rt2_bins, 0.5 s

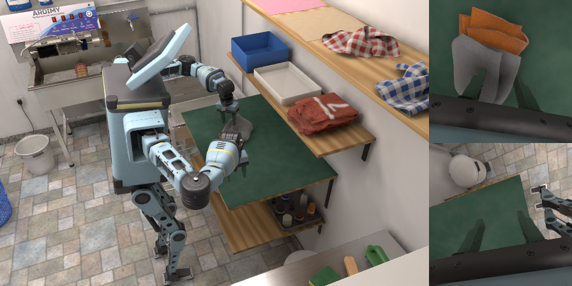R 327 -344 1015, 8 -1 -100, -99 8 -8, 59. L 450 104 966, 5 -5 -100, -73 68 -7, 51. Base. Camera -31 -1358 2092, 20 75 -64, 95 -30 -5

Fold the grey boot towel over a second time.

0 128 128 128 128 128 128 117 135 119 102 131 131 129 145 128 128 128
